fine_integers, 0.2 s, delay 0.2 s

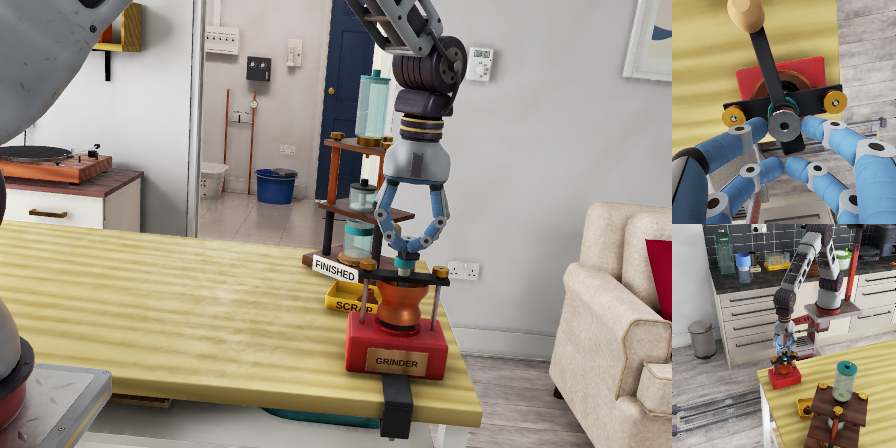R 623 -447 207, 0 -1 -100, -12 -99 1, 26, tips 18 -20 146, 18 22 147, -18 8 143, -18 -8 143. Base. Camera -230 -342 454, 96 0 -26, 3 -100 10
62349,-44650,20679,31272,-1938,14,2566,1835,-2006,14644,1842,2161,14696,-1842,771,14271,-1842,-825,14253,0,0,0

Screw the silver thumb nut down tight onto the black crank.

62161,-45796,20912,31272,-1913,12,3572,1836,-2577,14643,1842,2576,14694,-1842,2382,14626,-1842,-2380,14608,6,8,5
